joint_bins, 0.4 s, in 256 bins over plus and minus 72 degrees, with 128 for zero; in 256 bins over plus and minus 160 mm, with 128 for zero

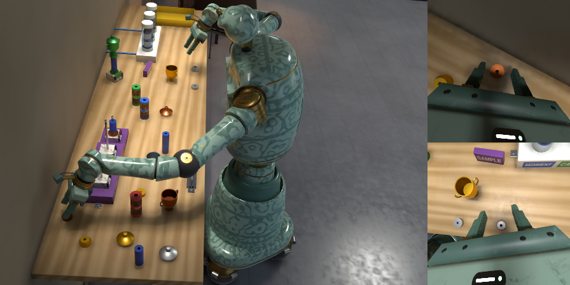R joints 109 125 -94 128 -106 74 -33, 340 -496 117, 49 13 -86, 26 -97 0, 54. L joints 78 48 -53 53 80 -77 -143, 700 519 47, 47 13 -87, 26 -97 -1, 56. Torso joints 225. Base. Camera 314 1604 1259, -6 -77 -63, -100 0 9

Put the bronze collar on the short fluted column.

128 128 128 128 128 128 128 126 127 127 128 127 127 129 127 130 128 128 128 128
